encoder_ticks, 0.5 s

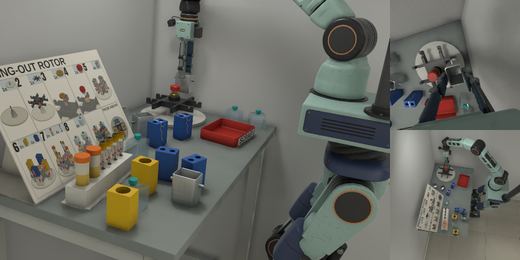R joints 18 49 -12 71 10 62 -30, 586 -259 162, -1 0 -100, -2 -100 0, 43. Torso joints 397. Base. Camera -4 1139 468, 33 -88 -33, -92 -38 9
2255,2607,1912,2852,2166,2749,1706,43,397,0,0,2048

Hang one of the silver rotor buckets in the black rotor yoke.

2251,2612,1910,2863,2169,2730,1705,33,398,0,0,2048
